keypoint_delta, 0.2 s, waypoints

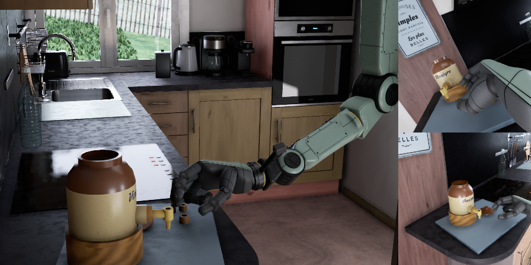R -12 426 1036, -48 35 -80, -87 -27 41, 38, tips 19 28 148, 31 85 150, 8 85 149, -13 48 80. Camera 514, 0 26 97, 100 0 0

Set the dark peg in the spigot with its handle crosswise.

R488491506520530509509522500t500500500i500501500r500500500
